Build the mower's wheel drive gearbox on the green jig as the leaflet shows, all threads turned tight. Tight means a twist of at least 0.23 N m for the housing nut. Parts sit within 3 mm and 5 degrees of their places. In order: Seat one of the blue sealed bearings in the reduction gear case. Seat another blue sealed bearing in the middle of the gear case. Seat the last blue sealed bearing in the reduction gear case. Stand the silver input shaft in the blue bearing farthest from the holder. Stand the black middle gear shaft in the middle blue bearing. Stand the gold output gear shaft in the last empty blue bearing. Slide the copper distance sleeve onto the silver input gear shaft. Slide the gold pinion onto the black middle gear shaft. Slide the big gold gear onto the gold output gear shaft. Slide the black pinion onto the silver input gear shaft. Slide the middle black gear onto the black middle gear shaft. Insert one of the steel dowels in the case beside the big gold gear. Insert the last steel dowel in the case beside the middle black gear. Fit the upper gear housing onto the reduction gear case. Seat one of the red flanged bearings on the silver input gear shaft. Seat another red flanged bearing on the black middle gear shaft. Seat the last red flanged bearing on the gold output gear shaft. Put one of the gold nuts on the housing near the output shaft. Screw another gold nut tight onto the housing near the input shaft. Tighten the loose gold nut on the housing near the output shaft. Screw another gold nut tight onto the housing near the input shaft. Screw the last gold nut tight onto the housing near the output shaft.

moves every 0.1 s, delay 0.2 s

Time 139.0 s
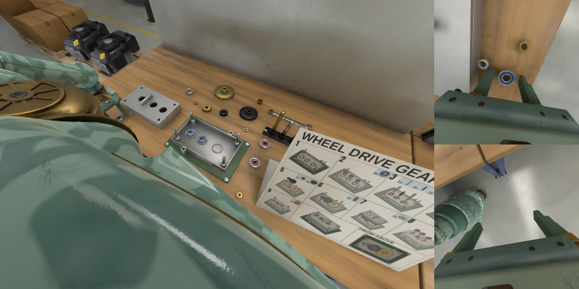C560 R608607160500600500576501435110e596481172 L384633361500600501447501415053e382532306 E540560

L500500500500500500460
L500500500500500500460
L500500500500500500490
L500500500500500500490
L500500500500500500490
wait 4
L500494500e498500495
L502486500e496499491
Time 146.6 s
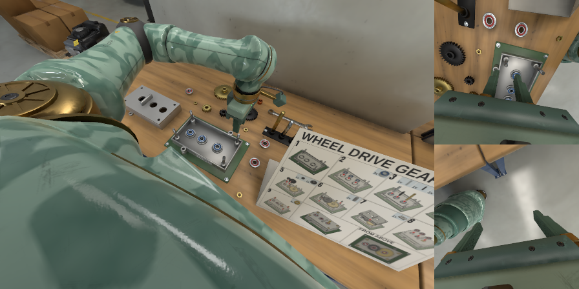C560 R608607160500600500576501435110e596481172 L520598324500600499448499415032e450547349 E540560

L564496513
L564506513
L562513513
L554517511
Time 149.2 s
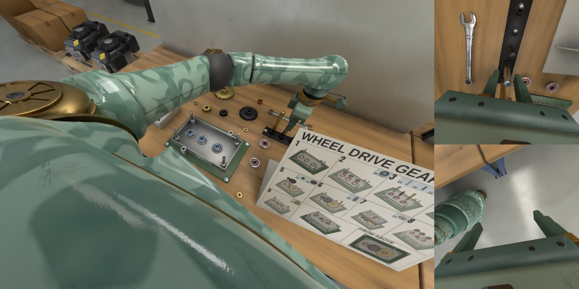C560 R608607160500600500576501435110e596481172 L569614336501600500447500415030e497556333 E540560

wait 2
L499493500
L499484500
L497468499
L493455497
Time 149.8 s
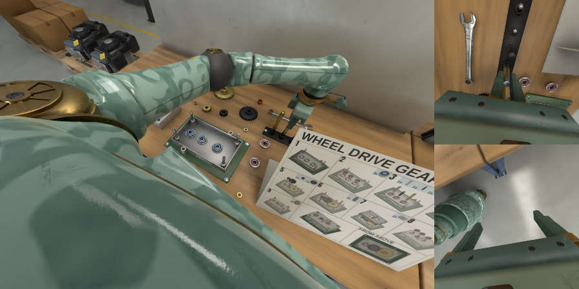C560 R608607160499600500576501435110e596481172 L569613335500600500447500415014e497555333 E540560

L479449490
L464451483
L450461477
L442473473e456481521
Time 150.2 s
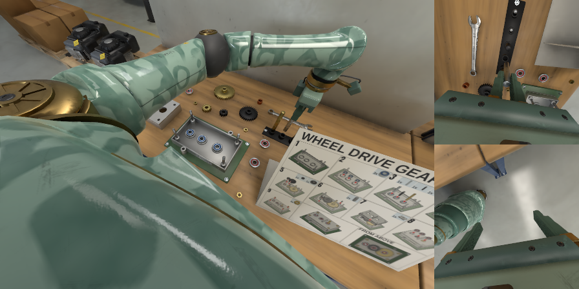C560 R608607160499600500576501435110e596481172 L566597334501600500447501415014e493547338 E540560

L437482471e453486518
L435488473e452487514
L433493479e448490511
L431498487500499501500e444496507
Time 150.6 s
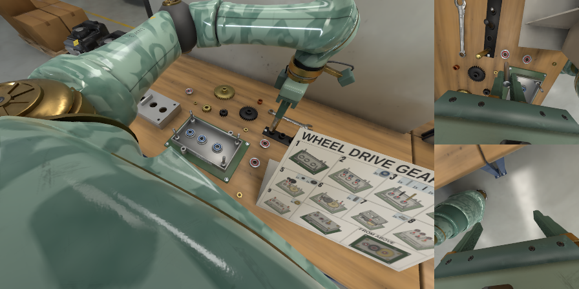C560 R608607160499600500576501435110e596481172 L543584323502600500447501415014e476538347 E540560

L430505498e435502503
L431511509
L434517518
L437520524
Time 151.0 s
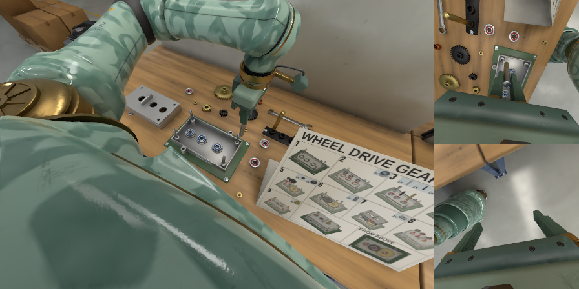C560 R608607160499600500576501435110e596481172 L516584318502600501447501415014e452536350 E540560

L439523528
L441523529
L447522527500500501500
L456520523
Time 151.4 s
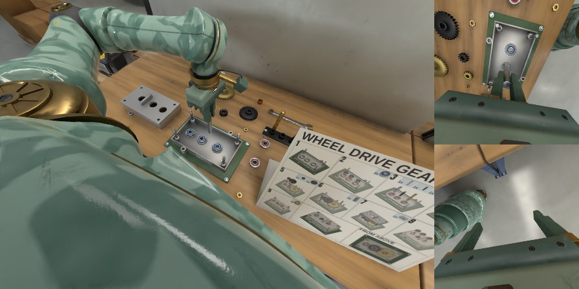C560 R608606160499600500576501435110e596481172 L490592327501600500447501415014e419540343 E540560

L472517515500499501500
L485513507
L494507502
hold
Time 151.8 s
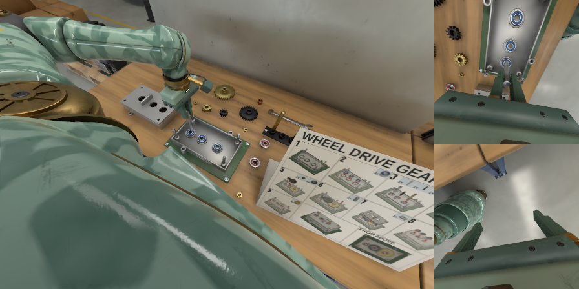C560 R608606160500600500576501435110e596481172 L472600336501600500448500415014e401538330 E540560

L500500500
hold
hold
L501502500
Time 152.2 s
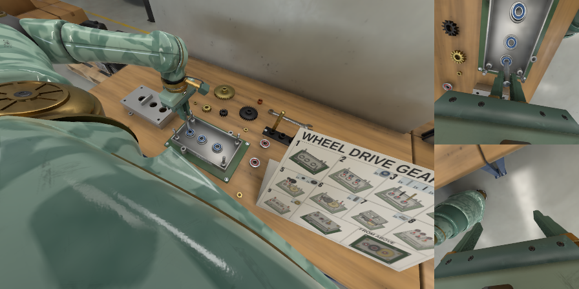C560 R608606160500600500576501435110e596481172 L470602337500600500448500415014e399538329 E540560

L501505500
L501507500
L500507499
L500507499
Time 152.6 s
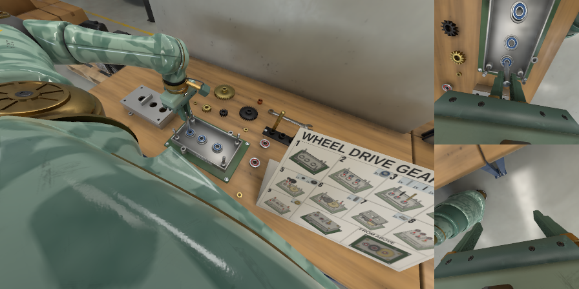C560 R608606160500600500576501435110e596481172 L471604337500600500448500415014e400538330 E540560

L500506500
L500504500
hold
hold
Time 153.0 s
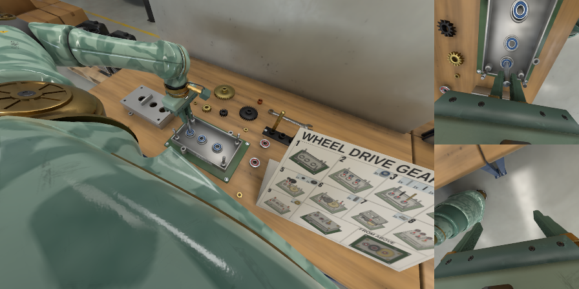C560 R608606160500600500576501435110e596481172 L471607337500600500448500415014e400539330 E540560

hold
L500502500
L500505500
L500507500
L501506500
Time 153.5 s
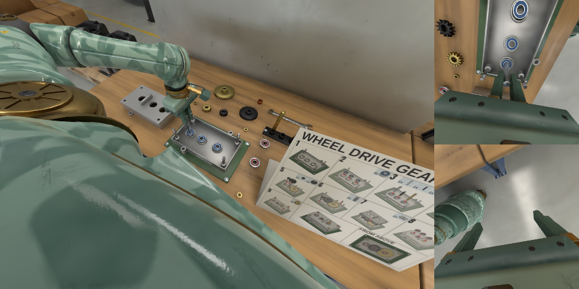C560 R608606160500600500576501435110e596481172 L471608337500600500448500415014e400539330 E540560

hold
L500501500
hold
hold
L500501500500501500511
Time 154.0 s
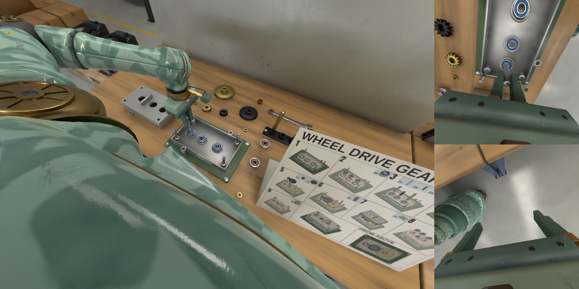C560 R608607160500600500576501435110e596481173 L471610337500600500448500415014e401540331 E540560

hold
hold
hold
hold
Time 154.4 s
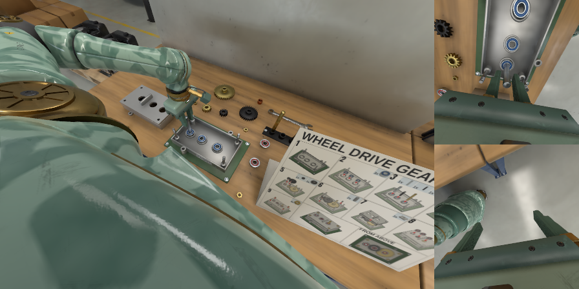C560 R608607160499600500576501435110e596481172 L471610337500600500447500415025e401540331 E540560

hold
L500500500
hold
hold
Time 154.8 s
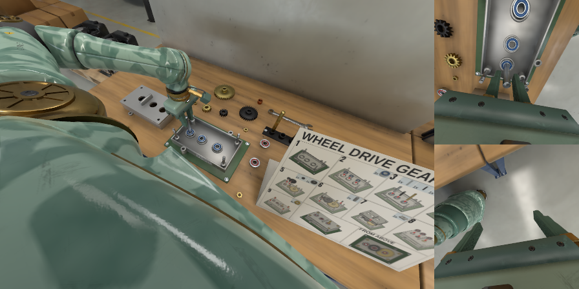C560 R608606160500600500576501435110e596481172 L471610337500600500447500415025e401540331 E540560

hold
hold
hold
hold
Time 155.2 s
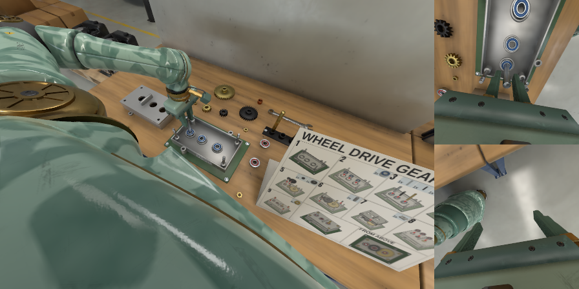C560 R608606160500600500576501435110e596481172 L471610337500600500447500415025e401540331 E540560

L500493500
L500485500
L505475499
L513470499
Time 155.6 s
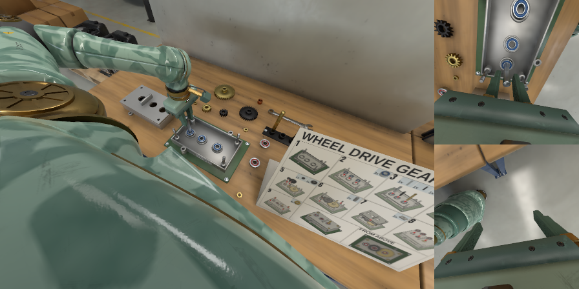C560 R608606160500600500576501435110e596481172 L471609337500600500447500415025e401540331 E540560

L532476498
L551486496
L564493495500500500500e564511537
L568495495501500500507
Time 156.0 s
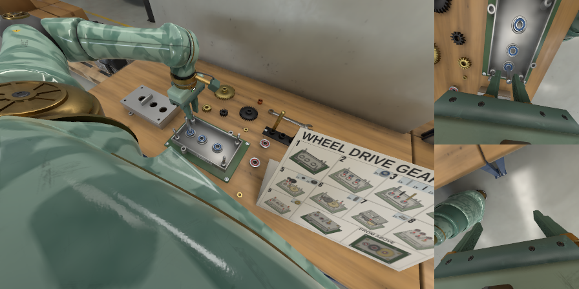C560 R608606160500600500576501435110e596481173 L480599337500600500447500415025e406540335 E540560

L568496495
L569497494
L569497494
L569496494
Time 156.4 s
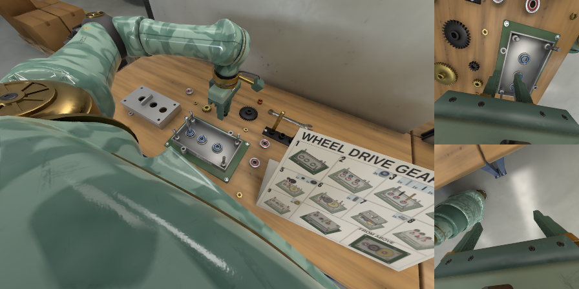C560 R608607160500600500576501435110e596481172 L512597334499600500447500415032e442544349 E540560

L569496494
L569497494500501499500
L569497494
L569498494
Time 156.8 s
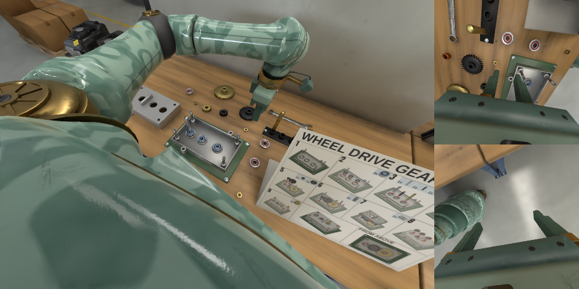C560 R608607160500600500576501435110e596481172 L537596332499600500447500415032e464544349 E540560

L569504494
L565511495
L552522496
L537531498
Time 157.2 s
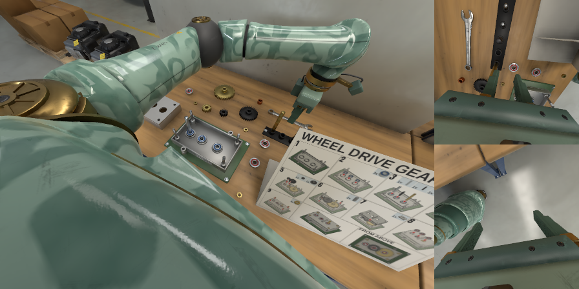C560 R608607160500600500576501435110e596481172 L565596329499600500447499415032e492544339 E540560

L519529500
L507521501
L501512502500500499500
hold
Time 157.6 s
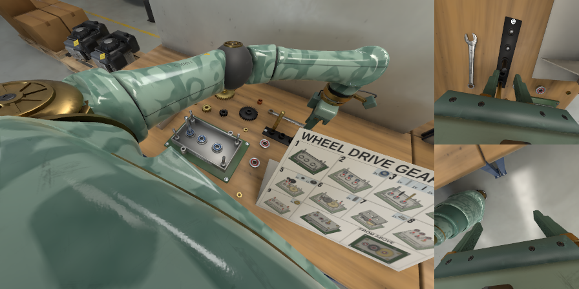C560 R608607160499600500576501435110e596481172 L579607328499600500447500415032e507549326 E540560

hold
hold
hold
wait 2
L499499500
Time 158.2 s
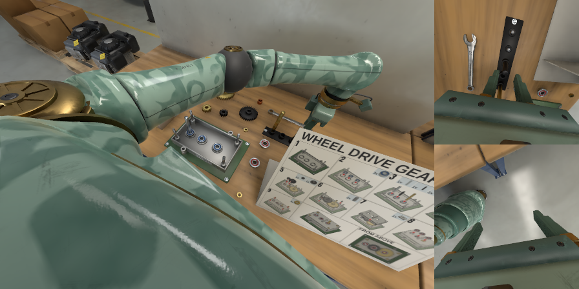C560 R608607160500600500576501435110e596481172 L579609329500600500446500416032e507551326 E540560

hold
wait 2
L499506502
L499513503
L499522502
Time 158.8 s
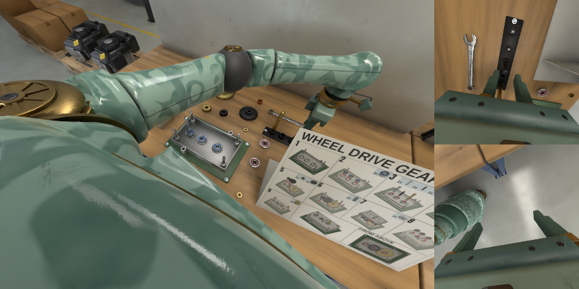C560 R608607160499600500576501435110e596481172 L579609329500600500446500416032e507551326 E540560

L500526501500500499500
L500523500
L500514499
L500507499
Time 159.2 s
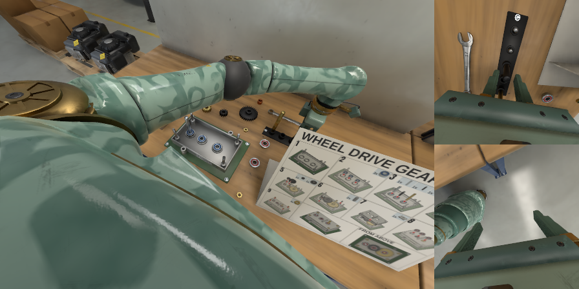C560 R608607160499600500576501435110e596481172 L579619330500600500447500416032e507556324 E540560

hold
hold
L499499500500500500468
hold
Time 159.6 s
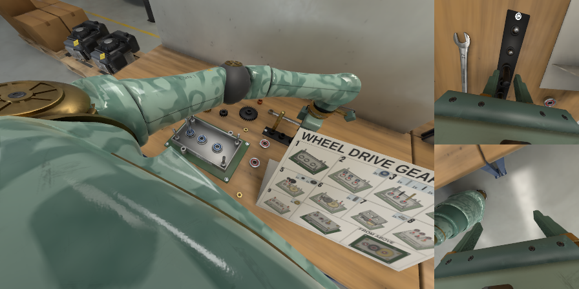C560 R608607160500600500576501435110e596481172 L579621329500600500446500416032e507557323 E540560

hold
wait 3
L500492500
L499483500
L497467500
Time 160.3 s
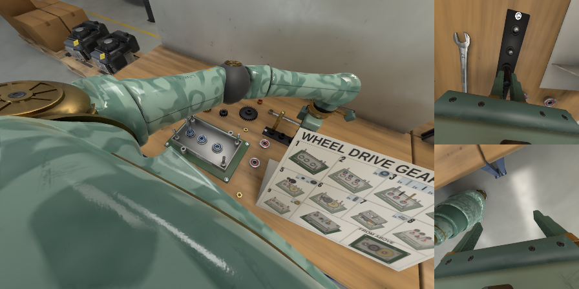C560 R608607160499600500576501435110e596481172 L579621329500600500446500416014e507557324 E540560

L491455500
L475448501
L458450500
L443460500
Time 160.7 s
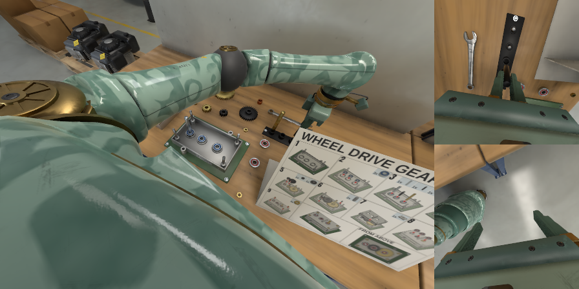C560 R608607160499600500576501435110e596481172 L576606330501600500447501415014e505552328 E540560

L434473500
L429484500
L427491500500499501500
L427498500
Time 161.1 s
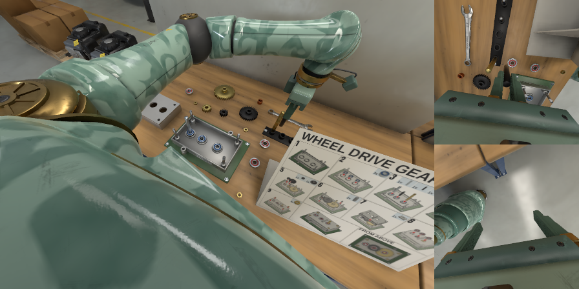C560 R608607160499600500576501435110e596481172 L553592330502600501447501415014e485543343 E540560

L427505499
L428513499
L430519499
L431524499
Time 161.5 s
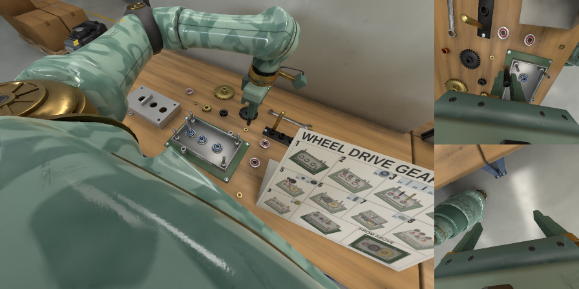C560 R608607160499600500576501435110e596481172 L523592329502600501447502415014e458541350 E540560

L433526499
L439525499500499501500
L449523499
L467519499
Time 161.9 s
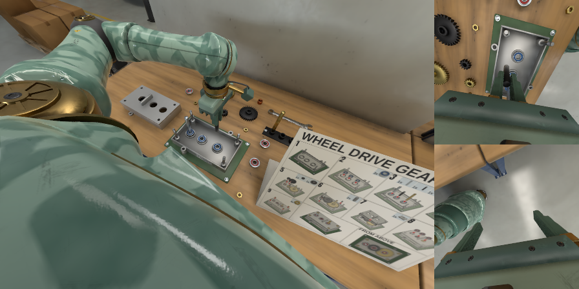C560 R608607160499600500576501435110e596481172 L496602329501600501447501415014e428545346 E540560

L483515499
L494509500
hold
hold
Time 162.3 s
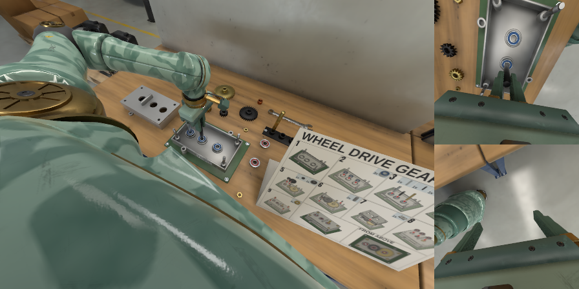C560 R608607160499600500576501435110e596481172 L483609329501600501448501415014e412545339 E540560

hold
hold
hold
L501499499
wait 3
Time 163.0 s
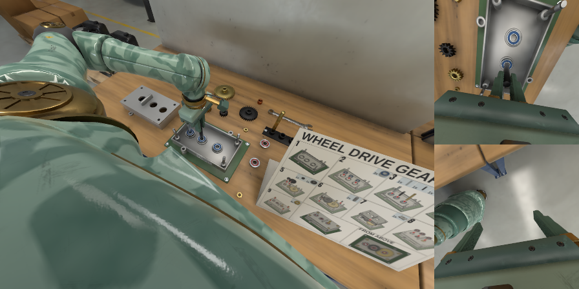C560 R608607160500600500576501435110e596481172 L484610329501600501448501415014e413545339 E540560

L499502500499500500500
L498506501
L498508501
L499507500
L500507499
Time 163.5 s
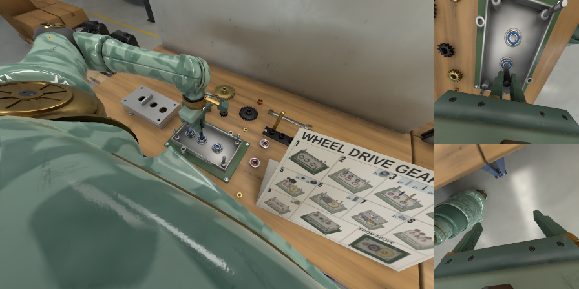C560 R608607160500600500576501435110e596481172 L483611329501600500448500415014e413546339 E540560

L500507499
hold
L500501500
hold
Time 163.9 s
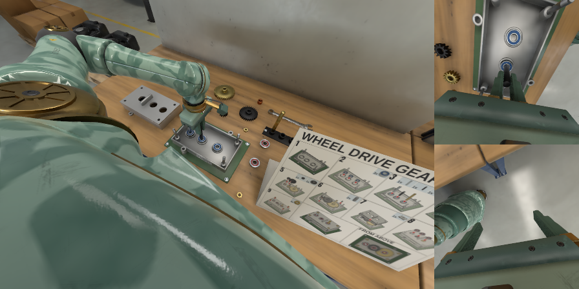C560 R608607160500600500576501435110e596481172 L483614329501600500448500415014e413547339 E540560

hold
L500502500
L500505500
L500507500
L500507500
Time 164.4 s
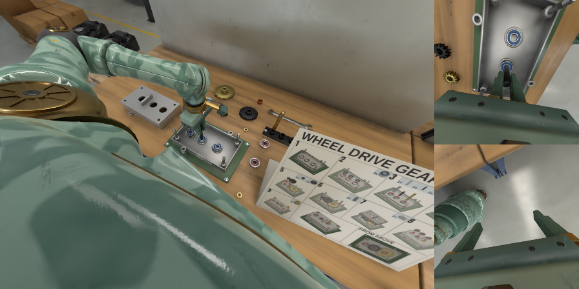C560 R608607160500600500576501435110e596481172 L483615329501600500448500415014e413547339 E540560

hold
hold
L499501500500500500511
hold
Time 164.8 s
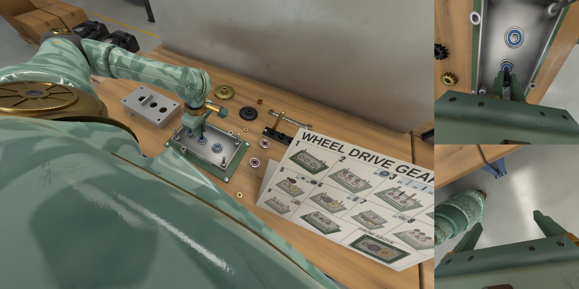C560 R608607160500600500576501435110e596481172 L483617329500600500448500415014e413548339 E540560

hold
hold
hold
hold
